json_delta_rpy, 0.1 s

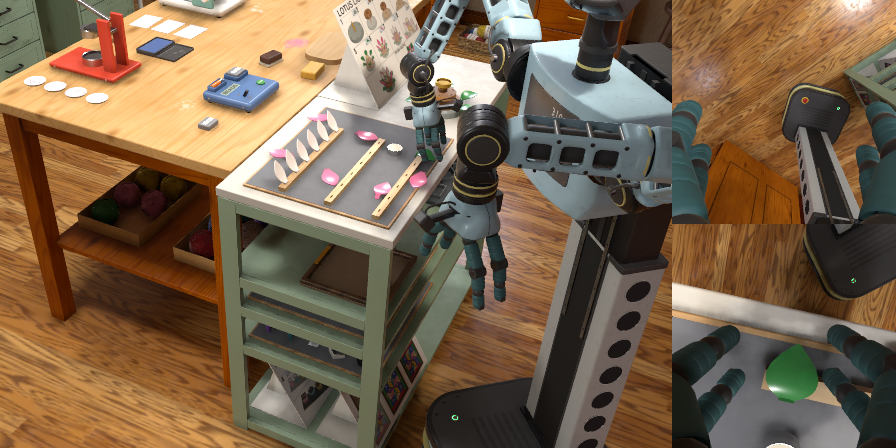R 148 -441 900, -26 9 -96, 46 89 -4, 61, tips 19 -39 131, 19 39 131, -19 38 131, -19 -39 131. L 431 348 1190, 0 0 -100, 24 -97 0, 112, tips 19 66 131, 19 -66 131, -19 -66 131, -19 66 131. Base. Camera 855 1163 1918, -22 -78 -59, -97 25 3

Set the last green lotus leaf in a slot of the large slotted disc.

{}
